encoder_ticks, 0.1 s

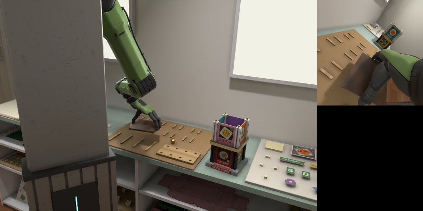R joints -8 26 84 -104 134, 257 -431 91, -2 -1 -100, -73 -68 2, 96, tips 14 -22 118, 21 114 120, 4 113 121, -12 113 118. Torso joints 877. Base. Camera -924 113 685, 83 -43 -35, -45 -89 1
1958,2349,3005,864,3576,96,14,-22,118,21,114,120,4,113,121,-12,113,118,877,0,0,2048

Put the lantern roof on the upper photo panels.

2000,2392,3033,836,3472,96,12,-16,120,21,108,122,4,111,122,-12,111,119,877,0,0,2048
